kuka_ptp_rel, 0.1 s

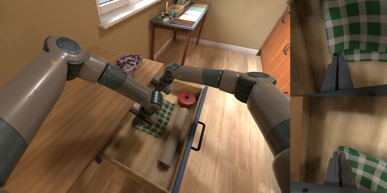R joints 74 29 -93 75 -96 52 78, 750 -118 731, 22 34 -91, -49 -77 -41, 4. L joints 94 -3 -128 96 -100 74 70, 553 8 731, 22 34 -91, -49 -77 -41, 3. Torso joints 652. Base. Head -6 46. Camera 137 -9 1378, 69 -7 -72, -10 -100 0

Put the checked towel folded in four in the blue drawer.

R: PTP_REL {A1 0.03, A2 -0.18, A3 0.05, A4 -0.21, A5 0.10, A6 0.09, A7 -0.06}
R: GRIP(8.9)
L: PTP_REL {A1 0.08, A2 0.22, A3 -0.01, A4 0.10, A5 0.00, A6 -0.03, A7 -0.13}
L: GRIP(8.7)
